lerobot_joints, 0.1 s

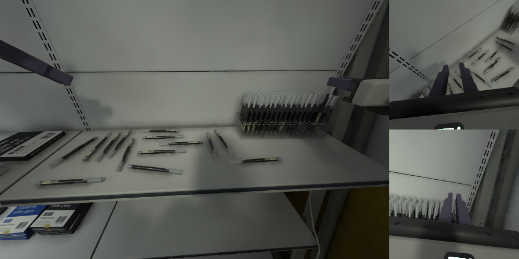R joints 103 68 -84 117 31 -49 63, 636 -292 1293, 100 7 -6, 8 -99 8, 10. L joints 101 82 -37 105 103 -103 12, 405 405 1314, 71 -23 -67, -31 -95 0, 30. Torso joints 374. Base. Head 13 31. Camera 158 20 1367, 84 20 -51, 23 -97 0
{"right_j1.pos": 103.1, "right_j2.pos": 68.3, "right_j3.pos": -83.6, "right_j4.pos": 116.8, "right_j5.pos": 30.5, "right_j6.pos": -49.0, "right_j7.pos": 63.4, "right_grip.pos": 8, "left_j1.pos": 100.7, "left_j2.pos": 81.9, "left_j3.pos": -37.1, "left_j4.pos": 104.7, "left_j5.pos": 102.6, "left_j6.pos": -102.9, "left_j7.pos": 11.8, "left_grip.pos": 23, "t1.pos": 374.3, "forward.pos": 0.0, "left.pos": 0.0, "turn_left.pos": 0.0, "pan.pos": 13.2, "tilt.pos": 31.0}

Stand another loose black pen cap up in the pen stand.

{"right_j1.pos": 101.5, "right_j2.pos": 69.5, "right_j3.pos": -83.2, "right_j4.pos": 115.9, "right_j5.pos": 31.7, "right_j6.pos": -47.3, "right_j7.pos": 65.1, "right_grip.pos": 0, "left_j1.pos": 100.7, "left_j2.pos": 81.9, "left_j3.pos": -37.1, "left_j4.pos": 104.7, "left_j5.pos": 102.6, "left_j6.pos": -102.9, "left_j7.pos": 11.8, "left_grip.pos": 23, "t1.pos": 374.3, "forward.pos": -0.1, "left.pos": 0.0, "turn_left.pos": 0.0, "pan.pos": 13.1, "tilt.pos": 31.0}
